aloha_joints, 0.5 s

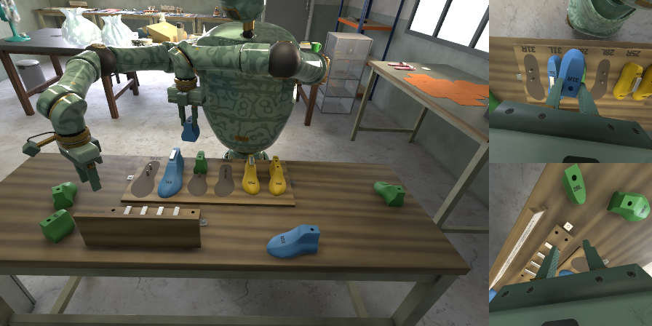R joints 114 37 -107 63 -110 101 -161, 645 -317 138, 0 0 -100, -44 -90 0, 46. L joints 122 -14 -92 91 138 -100 134, 348 -150 190, 0 0 -100, 1 100 0, 29. Torso joints 209. Base. Camera 1107 156 590, -81 -12 -57, -18 98 5
[2.127, -0.250, -1.612, 1.589, 2.401, -1.743, 2.347, 0.26, 1.987, 0.651, -1.864, 1.104, -1.913, 1.760, -2.807, 0.42, 0.209, 0.000, 0.000, 0.000]

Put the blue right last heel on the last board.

[2.127, -0.249, -1.611, 1.589, 2.403, -1.744, 2.346, 0.01, 1.987, 0.650, -1.864, 1.103, -1.913, 1.760, -2.807, 0.42, 0.209, 0.018, -0.122, 0.110]
